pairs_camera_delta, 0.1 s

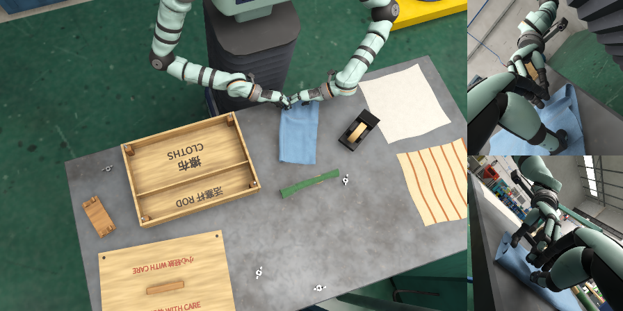R 190 -187 1337, 58 43 69, 76 4 -65, 6, tips 13 29 104, 18 46 104, 3 50 105. L 240 -196 1350, -34 35 87, 92 -6 39, 47, tips 13 -8 101, 18 -70 106, 3 -66 105. Base. Camera 2091, 1 -31 -95

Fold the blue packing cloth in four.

R: position x=+1 y=+3 z=+6 rotation rx=+0.1 ry=-0.1 rz=+0.1 grip=+3 thumb thumb_x=+0 thumb_y=+0 thumb_z=+0 index index_x=+0 index_y=+6 index_z=+2 middle middle_x=+0 middle_y=+0 middle_z=+0 | L: position x=-1 y=+1 z=+6 rotation rx=-0.1 ry=-0.4 rz=+0.4 grip=+15 thumb thumb_x=+0 thumb_y=+12 thumb_z=-1 index index_x=+0 index_y=-1 index_z=+0 middle middle_x=+1 middle_y=-7 middle_z=+0 | base forward=+0 left=+0 turn_left=+0.0
